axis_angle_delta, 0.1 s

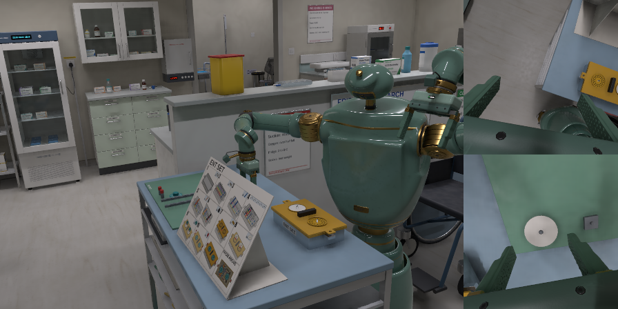R 359 -390 78, 0 1 -100, -45 -89 -1, 74. L 477 262 389, 41 -18 -89, -38 -93 1, 110. Base. Camera 1574 504 679, -75 -60 -29, -61 79 -5

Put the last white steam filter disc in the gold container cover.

right position: 0.0 -0.1 -1.1; rotation: -0.73 -0.39 0.56 0.8
left position: 0.0 0.0 0.0
base: 0.0 0.0 0.0
